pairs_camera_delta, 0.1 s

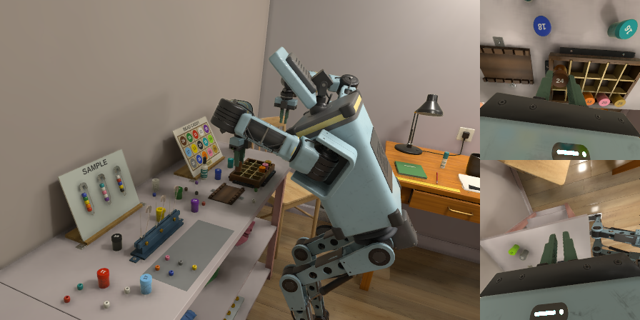R 230 -207 1862, -9 92 39, 92 23 -33, 13. L -5 10 1535, -9 92 37, 53 -27 81, 28. Base. Camera 677, 8 -92 -38

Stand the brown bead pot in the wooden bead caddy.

R: position x=+0 y=+0 z=+0 | L: position x=-1 y=+15 z=+7 grip=-6
